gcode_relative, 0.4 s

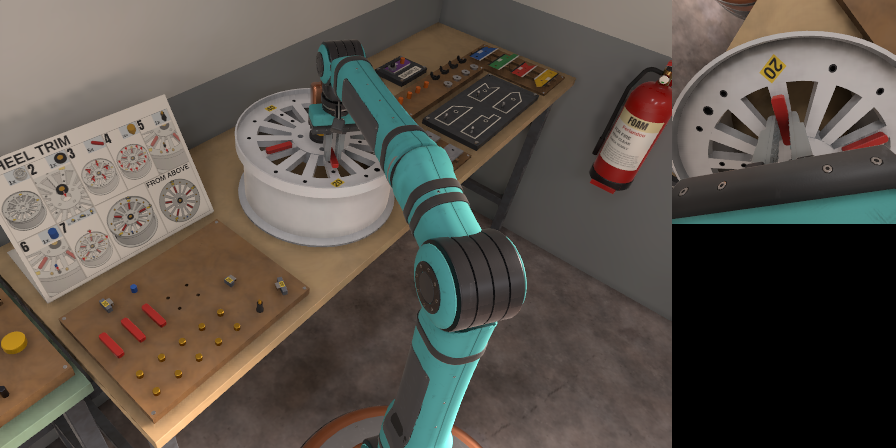R 565 -248 188, 0 0 -100, 50 87 0, 14. Base. Camera -105 459 919, 48 -53 -70, -69 -72 8

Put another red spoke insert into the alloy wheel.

G91 G1 X-0.4 Y1.0 Z-0.9 A-0.1 B-0.1 C-0.2 S0.0
